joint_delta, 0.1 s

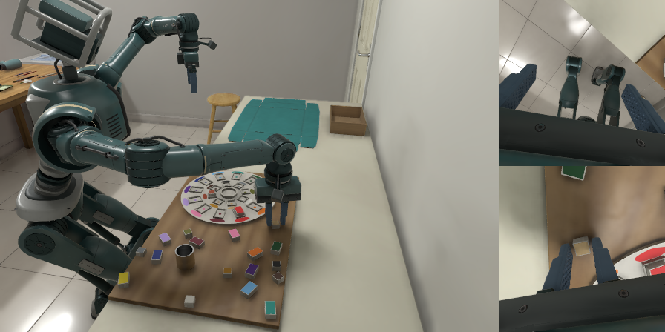R joints 103 54 -110 70 -79 84 -70, 539 -417 35, 0 0 -100, -99 11 0, 26. L joints 134 37 -103 101 -54 98 -117, 391 144 251, 0 0 -100, 0 -100 0, 110. Torso joints 255. Base. Camera 290 -1117 607, 21 85 -48, 97 -24 1

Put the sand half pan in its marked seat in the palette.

R496500500500499496500500 B500500500
